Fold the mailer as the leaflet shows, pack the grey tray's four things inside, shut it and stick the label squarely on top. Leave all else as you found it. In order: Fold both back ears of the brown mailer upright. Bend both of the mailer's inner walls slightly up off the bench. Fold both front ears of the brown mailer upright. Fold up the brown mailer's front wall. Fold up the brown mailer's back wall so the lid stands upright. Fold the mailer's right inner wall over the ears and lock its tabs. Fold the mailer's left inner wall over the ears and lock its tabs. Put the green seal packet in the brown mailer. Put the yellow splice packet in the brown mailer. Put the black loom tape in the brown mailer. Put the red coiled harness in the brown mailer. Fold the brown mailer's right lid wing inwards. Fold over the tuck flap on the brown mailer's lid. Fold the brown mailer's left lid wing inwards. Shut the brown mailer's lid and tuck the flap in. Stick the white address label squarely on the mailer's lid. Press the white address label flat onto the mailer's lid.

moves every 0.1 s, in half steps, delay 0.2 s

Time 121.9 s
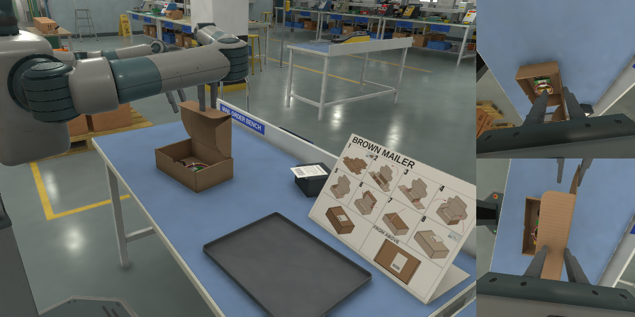C526 R475608573500600500573500568043e494546491 L443621609534587463574500567040e336577630

L473498446
L484498435
L498498427
R502506499 L511498428
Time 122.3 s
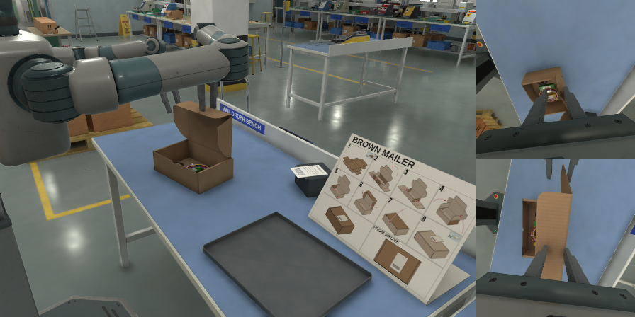C526 R474608573500600500573500568042e494546491 L437621603529591470573500568040e335574631

R503496501 L522498437
R503490503500502500522 L521498452
L514498470
hold
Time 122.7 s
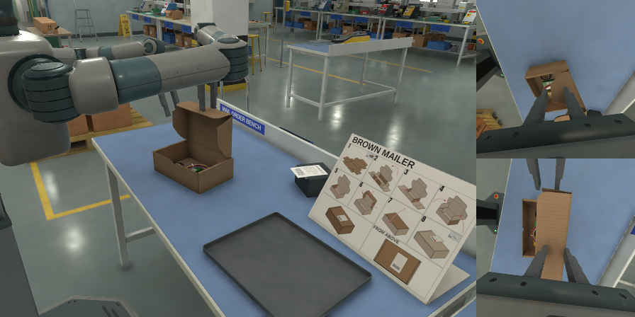C526 R475608573500600499573500568044e494546491 L439621594528591469573500568040e338575631

hold
R497506497 L501498491499502498500
R496520495 L498502490
R489534489504502498497 L493506483
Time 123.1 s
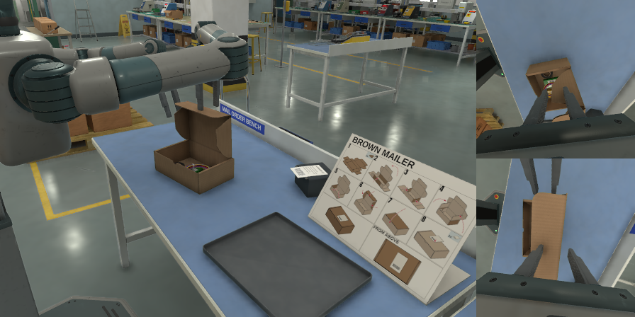C526 R475607574500600499573500568064e494545491 L440621592528591469574500568040e340575630

R480540482507502495500 L486512478
R469542472510500492500 L478516472
R461540464511500489496 L474522469
R457540459512500488500 L469528467
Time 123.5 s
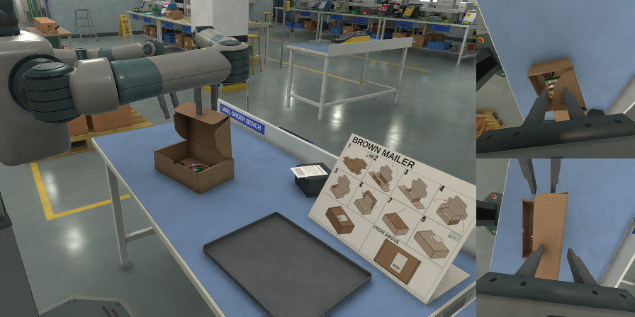C526 R473611572502600501574498568061e495547490 L438622590528591469574500567040e339576630

R455540460512500486500 L469534467
R458544461514500486503 L469540467e478516498
R461550464514500486500 L472544468
R465554467512502488500 L473546472
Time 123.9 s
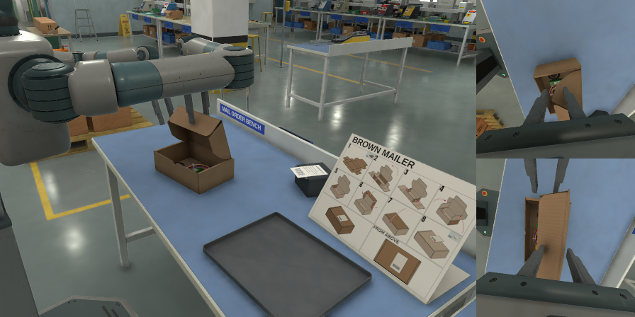C526 R466617566509599508573488567057e498550485 L433627585529591469574500567040e334579630

R470554469512502488503 L477546477
R477544477511500489500 L484550498503500503500
R486530486 L496558536510500509500
L506564552517500515530
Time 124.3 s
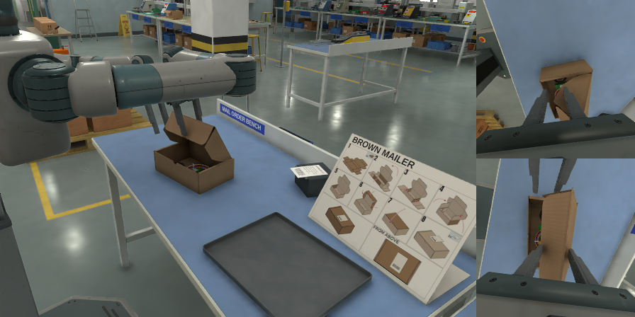C526 R460625561516597515572478566064e499554482 L429635581529591469574500567040e330582630

R499508498 L512568538521500519500
L510560513518500518500
L506546498
L502536495
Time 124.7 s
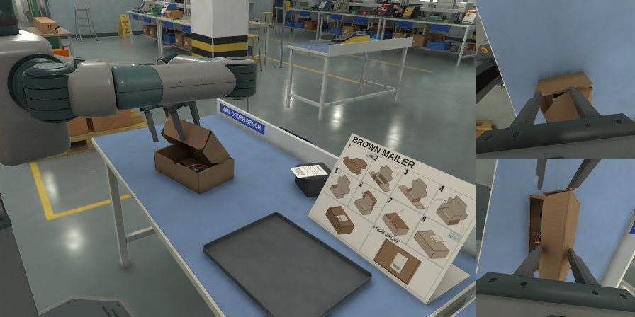C526 R459628560519597517571475566064e499556482 L430647588520596478574500567070e336585628

L500530496
L498524496502500499500
hold
hold
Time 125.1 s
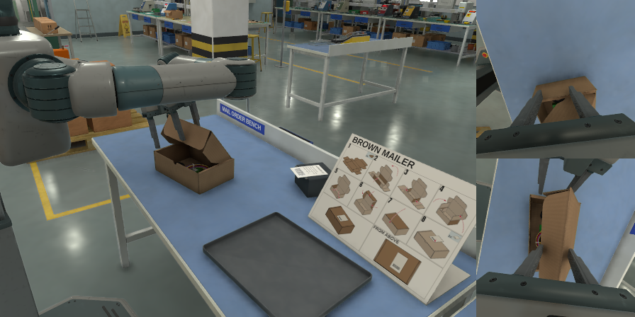C526 R459628560518597517571475566064e499556482 L430651587519596481574499567069e338587627

L497518497
hold
hold
R504506490500496500500
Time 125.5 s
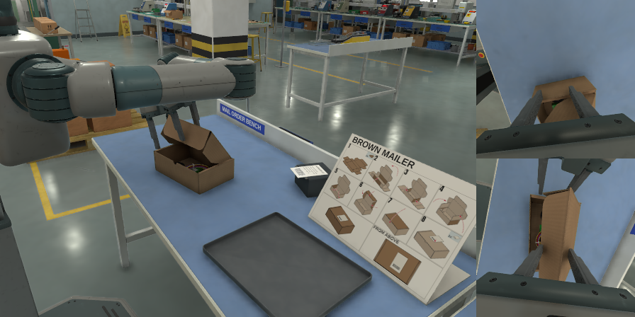C526 R459628559518597517571475566064e499557482 L430651587520596481574497567069e337587627

R505514481501490497500
R503528477505490496500
R500540478508494492500
R497550482509500490500
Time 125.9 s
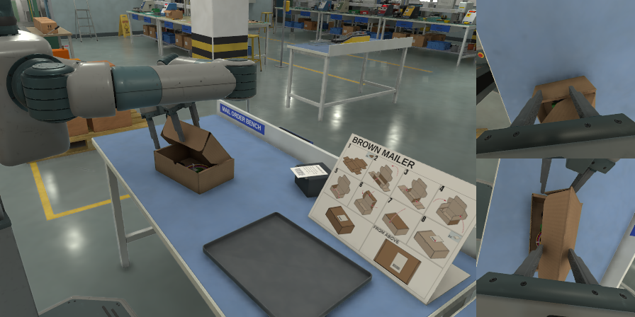C526 R459630558519596519568473568064e500558480 L430652587521596481574497567069e337587627

R495552487509502490500
R495552489509502490500
R494550492509500490503
R494548492509500490500
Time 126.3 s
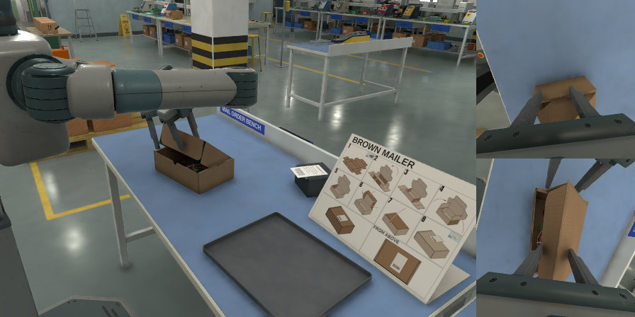C526 R458636556523594524566467567064e500562479 L430652587521596481574497567069e337587627

R491542489510500492500
R479528476507500495500e494522502
R468512464
R468516464
